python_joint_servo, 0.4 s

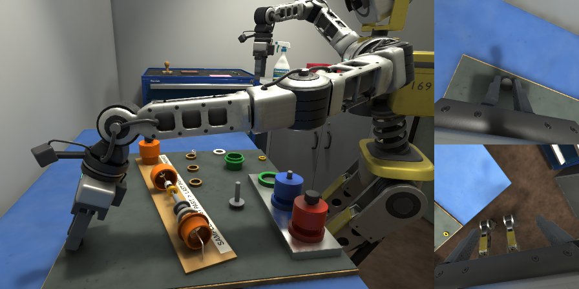R joints 137 38 -123 110 -56 79 -122, 392 -157 1044, 0 0 -100, 0 -100 0, 110. L joints 73 57 -73 34 76 -59 15, 550 650 859, 35 26 -90, 59 -81 0, 24. Torso joints 371. Base. Camera 218 941 1170, 28 -89 -35, -95 -30 3
right.servo_j([2.387, 0.655, -2.141, 1.913, -0.982, 1.379, -2.127])
right.gripper.move(0.110)
left.servo_j([1.275, 0.997, -1.268, 0.601, 1.322, -1.025, 0.256])
left.gripper.move(0.024)
torso.move(0.371)
base.move(0.000, 0.000, 0.000)

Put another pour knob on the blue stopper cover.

right.servo_j([2.388, 0.656, -2.141, 1.914, -0.982, 1.379, -2.126])
left.servo_j([1.247, 1.340, -1.236, 1.195, 1.357, -1.130, 0.327])
left.gripper.move(0.000)
